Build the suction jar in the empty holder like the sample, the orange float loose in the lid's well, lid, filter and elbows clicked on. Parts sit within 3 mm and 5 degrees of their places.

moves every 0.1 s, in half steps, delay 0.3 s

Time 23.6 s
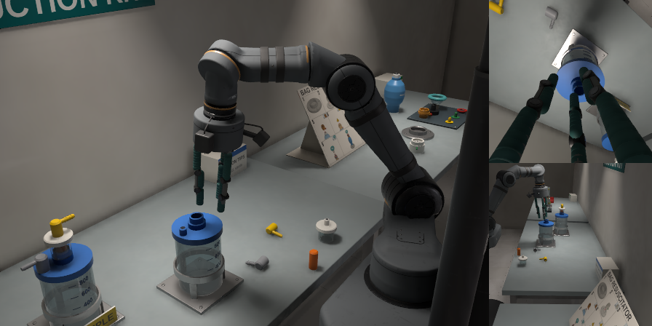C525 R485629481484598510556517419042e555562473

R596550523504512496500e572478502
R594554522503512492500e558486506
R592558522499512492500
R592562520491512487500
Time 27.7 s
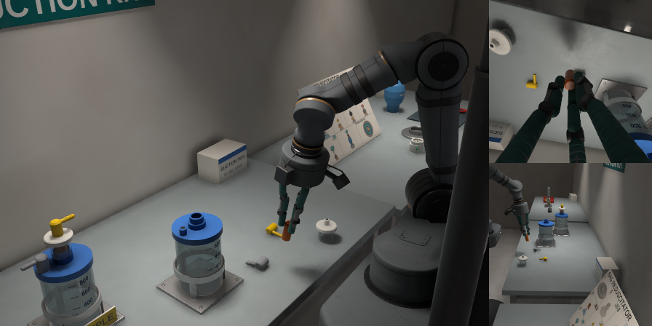C525 R517645488483597518521521405019e584553471

R412438480491514507500
R410438478490514503500
R410442480487514491500
R408448480486514480500
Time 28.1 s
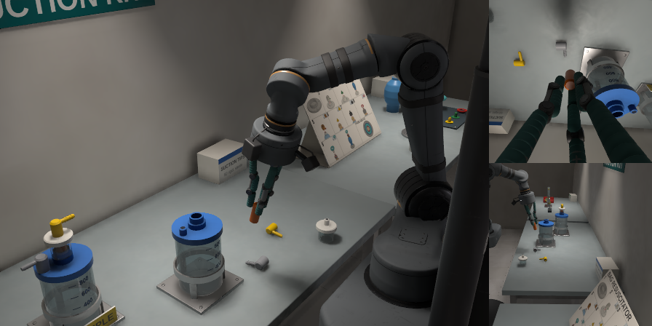C525 R499631484478596515510517402019e573554473

R404460477485514476500
R408472476484514478500
R432496480490510483500
R459518487493506489500
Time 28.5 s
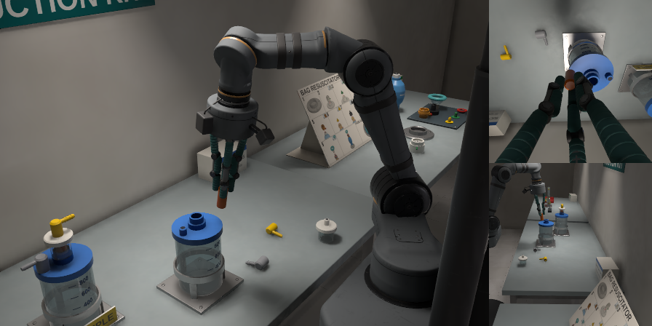C525 R480619480491599506501506400019e544559476

R483518494496504496500
R496508500
hold
hold
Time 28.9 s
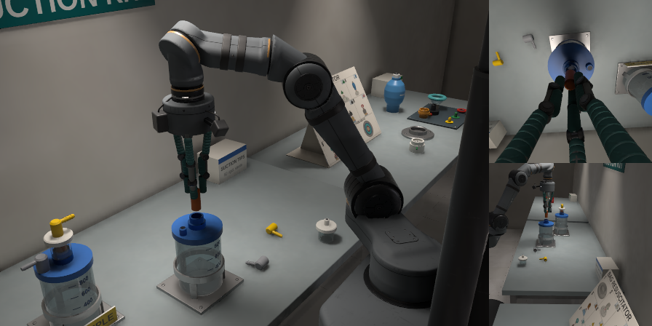C525 R469620477500600500495500400019e526563476

R500516500
R500532500
R502542498
R500544498
